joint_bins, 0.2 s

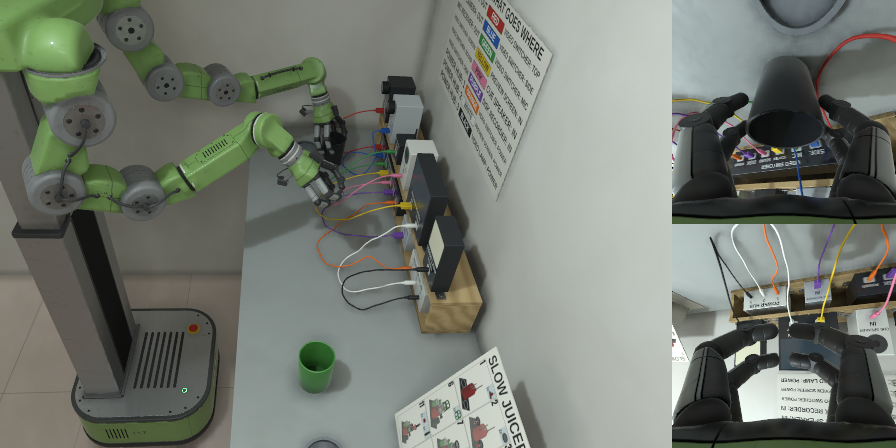R joints -26 -28 78 64 -4 -86 -29, 602 -77 237, 75 -16 -64, 21 98 0, 10, tips 19 -13 130, 18 13 131, -18 13 131, -18 -13 130. L joints 27 22 36 35 48 -98 -118, 639 392 74, 32 -19 -93, 50 86 0, 77, tips 19 46 146, 18 -48 147, -18 -48 147, -18 47 146. Torso joints 802. Base. Camera 442 -1076 1070, 12 73 -68, 99 -8 9

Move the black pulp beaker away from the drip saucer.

128 128 128 128 128 128 128 19 128 128 128 128 128 128 128 128 128 128 128 128 128 128 128 128 128 128 128 111 128 127 126 128 134 121 128 134 120 128 124 122 128 128 128 128
